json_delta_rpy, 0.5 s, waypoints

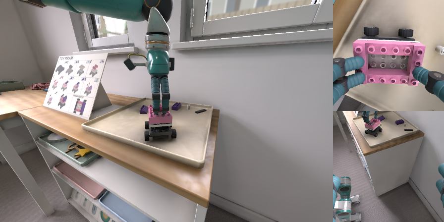R 364 -303 294, 22 82 -52, 97 -23 5, 126, tips 0 -75 146, 12 74 147, -12 74 147. L 405 269 100, 1 2 -100, 68 73 3, 60, tips 0 40 138, 12 -38 139, -12 -38 139. Base. Head 38 22. Camera 172 57 212, 73 57 -37, 62 -79 0

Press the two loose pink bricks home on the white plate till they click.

{"right": {"position": {"x": 0.3, "y": 0.0, "z": -0.2}}, "left": {"position": {"x": -0.6, "y": 0.3, "z": -14.9}, "rotation": {"roll": -0.7, "pitch": 0.6, "yaw": -0.1}, "grip": 0.49, "thumb": {"thumb_x": 0.0, "thumb_y": 0.1, "thumb_z": 0.1}, "index": {"index_x": 0.0, "index_y": -0.8, "index_z": 0.9}, "middle": {"middle_x": 0.0, "middle_y": -1.7, "middle_z": 0.7}}, "base": {"forward": -0.1, "left": 0.1, "turn_left": 0.0}}
